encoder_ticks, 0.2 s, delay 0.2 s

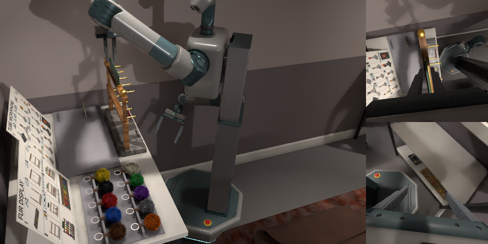R joints -32 10 -14 125 -150 69 -68, 261 -66 641, 24 55 -80, 96 -22 14, 128. L joints 132 25 -115 109 125 -75 15, 515 91 1181, 0 -1 -100, -83 -56 0, 24. Torso joints 731. Base. Camera -170 1527 1828, 17 -82 -54, -97 -23 5
1686,2160,1889,3474,338,2829,1278,128,3553,2335,741,3285,3471,1190,2215,24,731,0,0,2048

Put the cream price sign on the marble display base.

1686,2160,1889,3473,338,2829,1278,128,3572,2333,747,3263,3496,1166,2198,24,731,0,0,2048
